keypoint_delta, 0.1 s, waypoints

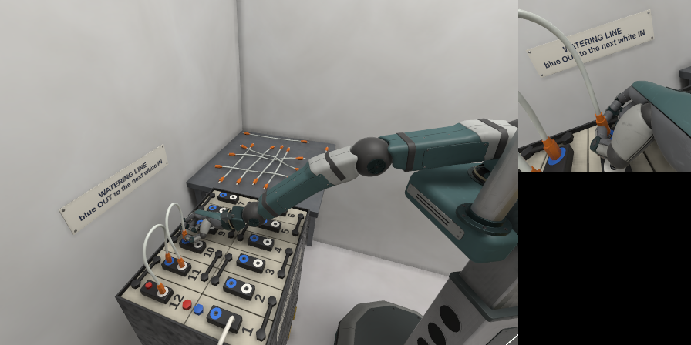R -240 579 532, -72 48 -51, -62 -10 78, 2, tips 19 34 107, 19 58 109, 7 45 63. Base. Camera 1479, 0 54 84, 100 1 0

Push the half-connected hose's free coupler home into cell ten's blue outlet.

R502508500497500503503500497t501525483i506474477m500500500 B499500500
